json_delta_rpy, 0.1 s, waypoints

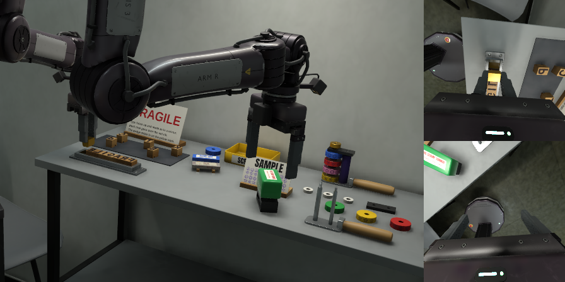R 412 -164 973, 0 0 -100, 0 -100 0, 110. L 277 403 862, 0 -1 -100, 86 52 0, 25. Base. Camera -275 -949 1329, 55 78 -30, 83 -55 9

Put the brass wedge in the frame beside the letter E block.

{"right": {"position": {"x": 0.4, "y": -0.7, "z": -0.4}, "rotation": {"roll": 0.0, "pitch": -0.1, "yaw": 0.0}}, "left": {"position": {"x": -5.0, "y": 6.6, "z": -1.2}, "rotation": {"roll": 0.0, "pitch": 0.2, "yaw": -0.3}, "grip": 0.00}, "base": {"forward": 0.3, "left": 0.1, "turn_left": 0.0}}
